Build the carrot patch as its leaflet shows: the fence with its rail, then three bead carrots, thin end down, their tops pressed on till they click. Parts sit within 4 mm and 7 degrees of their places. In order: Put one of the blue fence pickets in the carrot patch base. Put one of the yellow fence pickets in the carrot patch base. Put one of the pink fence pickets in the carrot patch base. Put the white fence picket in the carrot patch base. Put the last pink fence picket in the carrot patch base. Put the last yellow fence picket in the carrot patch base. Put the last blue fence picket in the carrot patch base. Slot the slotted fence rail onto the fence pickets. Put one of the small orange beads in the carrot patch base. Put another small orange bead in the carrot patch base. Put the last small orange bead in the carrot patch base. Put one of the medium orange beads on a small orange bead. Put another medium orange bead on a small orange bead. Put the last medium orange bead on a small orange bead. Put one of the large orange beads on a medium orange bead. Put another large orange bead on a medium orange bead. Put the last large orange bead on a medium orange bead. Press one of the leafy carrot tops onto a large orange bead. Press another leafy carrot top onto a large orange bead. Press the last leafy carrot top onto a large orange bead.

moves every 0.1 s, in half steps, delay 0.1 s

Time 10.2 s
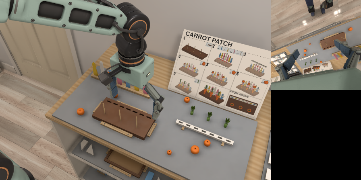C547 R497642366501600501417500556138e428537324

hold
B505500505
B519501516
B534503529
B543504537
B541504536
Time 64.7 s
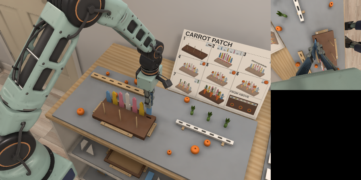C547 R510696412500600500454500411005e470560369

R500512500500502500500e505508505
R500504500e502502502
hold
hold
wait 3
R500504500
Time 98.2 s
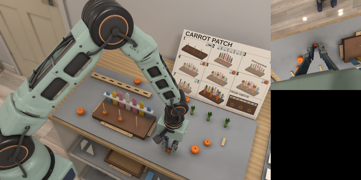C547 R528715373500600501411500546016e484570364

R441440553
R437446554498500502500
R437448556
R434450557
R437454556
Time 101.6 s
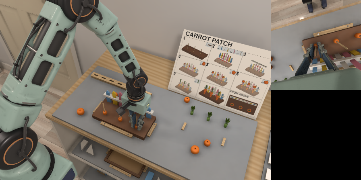C547 R497714399500600500411500546017e465565380

hold
R500502500
hold
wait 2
R500478500
R500450500
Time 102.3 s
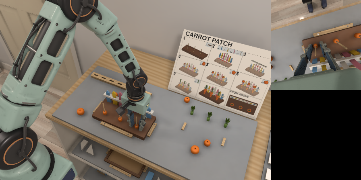C547 R497714400500600500411500546034e465565380

R500422500
R502406498
R511404496e450452465
R524416495
R550454488
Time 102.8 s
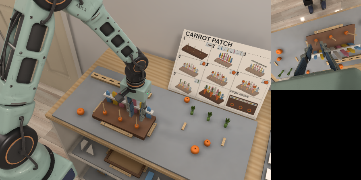C547 R498693399500600501411500546034e454553372

R577492478498502500509
R594518473
R600526473500500500500
R601526471
R603526471
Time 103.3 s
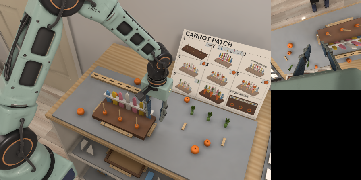C547 R518690394500600500411500546043e463557370

R600528473
R600528473
R600526473
R600526473
R598528472
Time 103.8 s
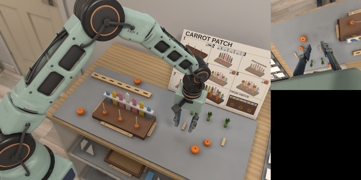C547 R546698387499600500411500546043e482571368

R594532473
R570544481
R543554489
R519542496e516536503
R504524499e505516507
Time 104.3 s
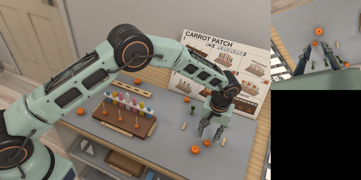C547 R567708381499600500411499546043e497590365

R500510502
hold
R500502500
hold
hold
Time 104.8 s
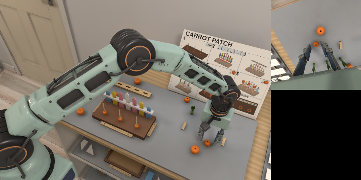C547 R568712381500600500411500546043e497592365

R502516502
R505530503
R503534503
R502528500
R500516500
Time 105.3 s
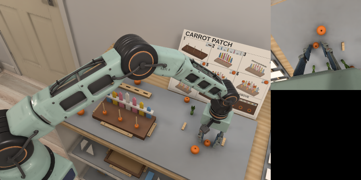C547 R568718382500600500411500546043e499596366

R500506500
hold
hold
hold
R500500500500500500478
hold
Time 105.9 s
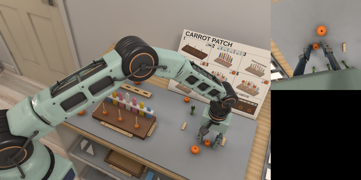C547 R568719382500600500411500546043e499598366

hold
hold
hold
hold
R500500500500500500495
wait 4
R489482504
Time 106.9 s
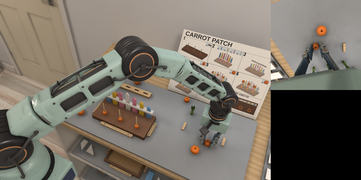C547 R568719382500600500411500546025e499598366

R474462509
R448450515
R424450520
R409452525
R405456524
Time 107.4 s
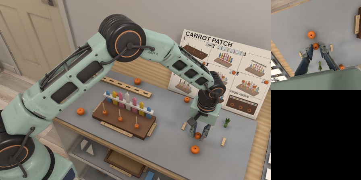C547 R555708385501600500411501546025e492584368

R405462524
R402464526
R402466526
R402466526e432450512
R402466526
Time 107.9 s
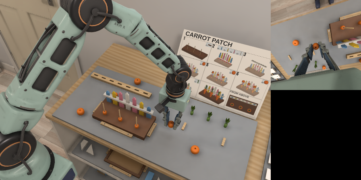C547 R528698391501600500411501546025e474565371

R402468526
R402470526
R409474525
R424484520
R444498514
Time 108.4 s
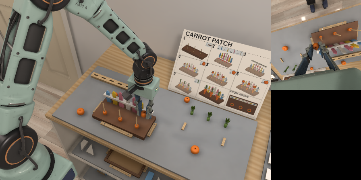C547 R502690398501600500411501546025e455553371

R472510506
R491518502
hold
R502504500
hold
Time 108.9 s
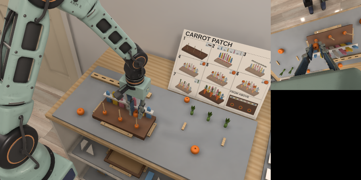C547 R497693399500600500411500546025e453552372

hold
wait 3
R498506502
R498512502
R500516500
R500520500
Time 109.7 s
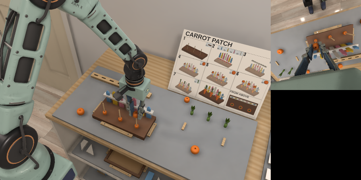C547 R496694399500600500411500546025e453553372

R500532500
R500548500
R500554500
R500550500
R500536500
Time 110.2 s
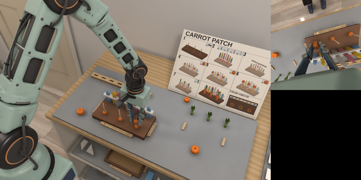C547 R497705399500600500411500546025e459559377

R498524500
hold
hold
R500502500500500500517
hold
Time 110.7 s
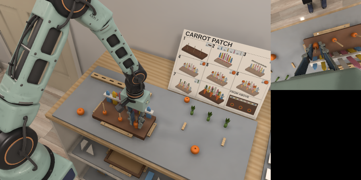C547 R497710399501600500411500546025e462562379

hold
hold
hold
hold
R500482500
R500462500
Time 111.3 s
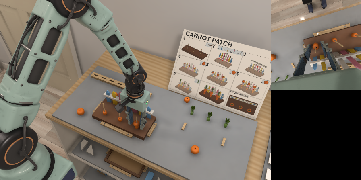C547 R497710399500600500411500546042e462562379

R500440500
R500426500
R500416500
R500414500
R502426498
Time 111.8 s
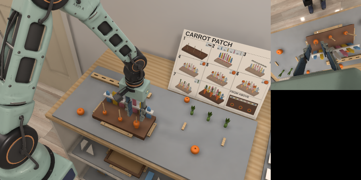C547 R496693399501600501411500546042e453552371

R502442500
R502468500
hold
hold
hold
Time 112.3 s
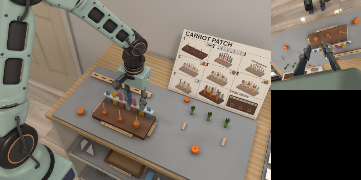C547 R497680399500600500411500546042e447547365

hold
B500497500
B499491500
B499485500
B500479500
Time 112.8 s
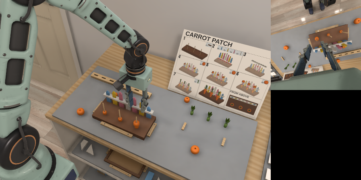C547 R499680398500600500411500546042e448547364

R500500500 B500474500
B500470500
B500467500
B500465500
B500465500
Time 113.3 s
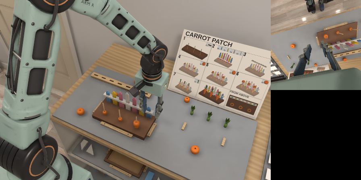C547 R512680391500600500411500546042e461547358

B500466500
B500468501
B499471501
B499475500
B500480500
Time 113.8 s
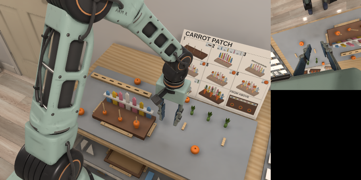C547 R528680383500600500411500546042e477547349

B500485500
B500491500
hold
hold
R501490506
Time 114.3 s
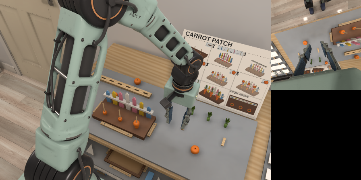C547 R533680380500600500411500546042e484547346

R505484513
R515494534
R524514557
R530528576
R533536583
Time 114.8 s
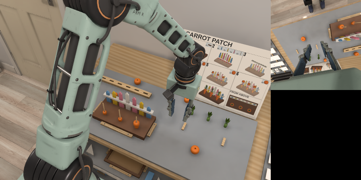C547 R536680389500600500411500546042e485549350

R534540587
R535540585
R535540585
R535542585
R535544583
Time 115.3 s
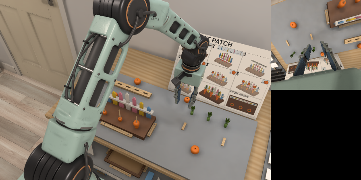C547 R544690411500600499411500546042e493565366

R533546583
R533550581
R532552577
R526552561
R517552543
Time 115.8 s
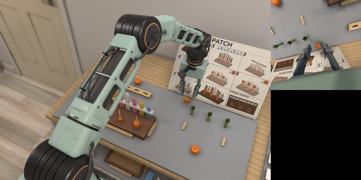C547 R554704435500600499411500546042e501589379

R509538523
R503522507
R500510500
hold
R502502500500500500500
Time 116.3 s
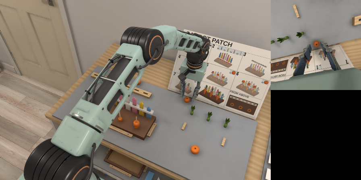C547 R555712439500600500411500546042e504600381

hold
hold
hold
hold
R497516503
R496530507
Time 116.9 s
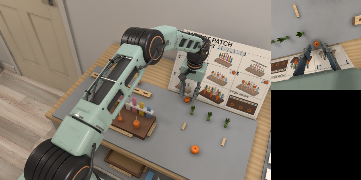C547 R555712439500600500411500546042e504600381

R497534505
R500526502
R500516500
R500508500
hold
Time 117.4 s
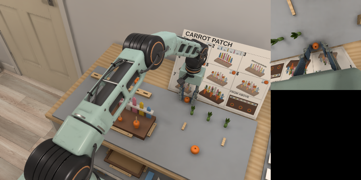C547 R555719440500600500411500546042e505606383

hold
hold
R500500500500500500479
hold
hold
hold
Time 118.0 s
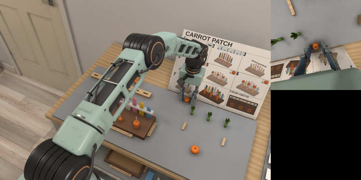C547 R555719440500600500411500546033e505606383

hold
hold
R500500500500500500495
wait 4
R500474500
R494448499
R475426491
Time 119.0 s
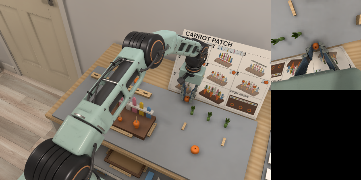C547 R555716440500600500411500546025e505604382

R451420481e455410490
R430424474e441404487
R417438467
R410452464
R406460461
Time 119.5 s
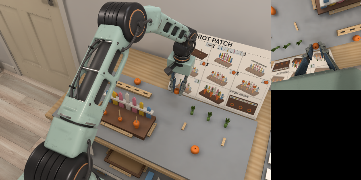C547 R538697433501600501411500546025e492580378

R402466460
R400470460
R400472460
R400474460
R400478462
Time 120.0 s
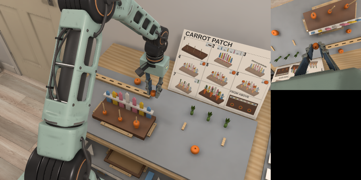C547 R512688422500600501411500546025e476561369

R400482462
R398488459
R402498460
R421518468
R444534477
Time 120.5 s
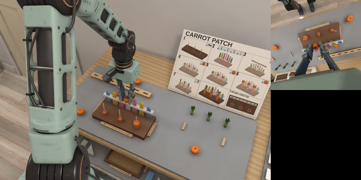C547 R485685410500600501411500546025e462550358

R472534490
R492526498
R500514500
hold
hold
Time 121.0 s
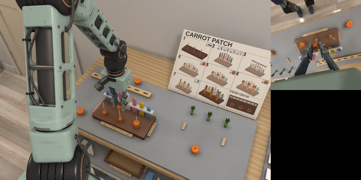C547 R479692408500600500411500546025e460552360

hold
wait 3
R496504501
R493508503
R493510503
R498510502
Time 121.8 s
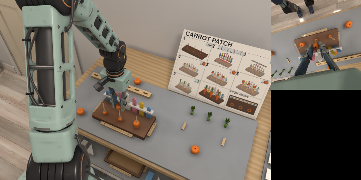C547 R479693408500600500411500546025e460552361

R500514500
R500520500
R500532500
R500548500
R498554500
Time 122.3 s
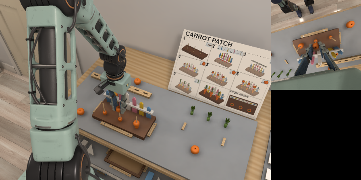C547 R478697409500600500411500546025e461555364

R498552502
R498536502
R500522502
R500510502
hold
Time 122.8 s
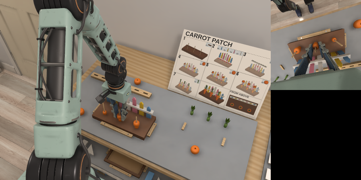C547 R479709408500600500411500546024e463562372

hold
R498500502500500500518
hold
hold
R502500498
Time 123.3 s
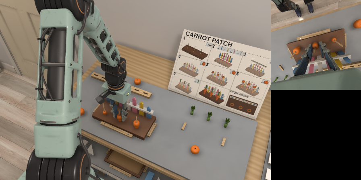C547 R478710409500600500411500546034e463562372

R502500498
hold
hold
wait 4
R502478498
R502452500500498500500e486470472
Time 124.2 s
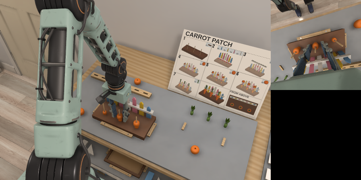C547 R478709409500600500411500546043e463562372

R499428506500494500500e478460458
R496414518500490500500e478458450
R493410533500490500500
R489416551500490500500
R486440573498490500500
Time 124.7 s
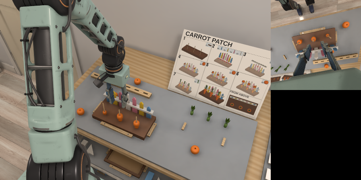C547 R477688414500600501408499540043e459552361

R483466588498490500500
R479494596500490500500
R479516596500490500500
R481544586500490500500
R484566572502490500500
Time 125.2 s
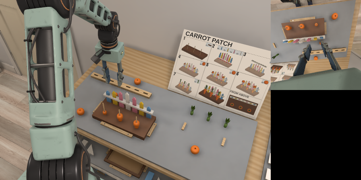C547 R472684437500600499405500531043e456559369

R489584551502490500500
R493592533502490500500
R496588518504492501500
R501572506504494501500
R500546502
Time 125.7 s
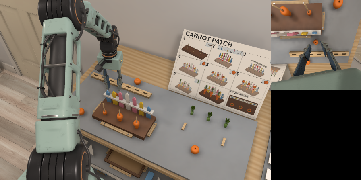C547 R469706448500600499403500523043e457577384

R500526500
R500512500
R500506498
hold
hold
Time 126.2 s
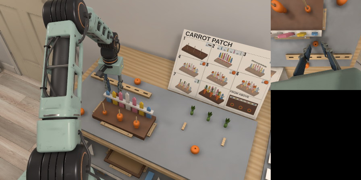C547 R469712448500600500402500522043e457581386

hold
R502514500
R502530500
R502534500
R500528500
R500516500
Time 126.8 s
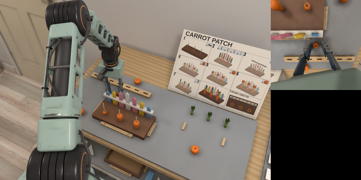C547 R470717448500600500402500522043e458584388

R500508500
hold
hold
R500500500500500500479
hold
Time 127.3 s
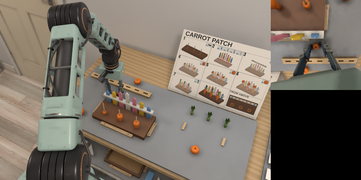C547 R470719448500600500402500522043e458586389

hold
hold
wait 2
R500498500500500500495
hold
hold
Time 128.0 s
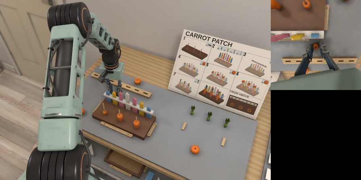C547 R470719448500600500402500522025e458586389

hold
hold
hold
hold
R500476500
R500448500500502500500
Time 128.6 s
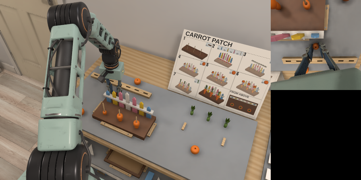C547 R470719448500600500402500522025e458586389

R498418498500508500500
R497400493498512500500
R495392485498516500500e477434456
R492402472498516500500
R484432451498514500500
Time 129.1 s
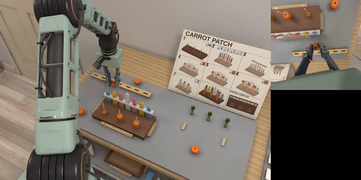C547 R469697446500600501405500530025e455571380

R480466432498512500500
R472488412498512500500
R470498401498512500500
R474512412498512500500
R481522436498510500500
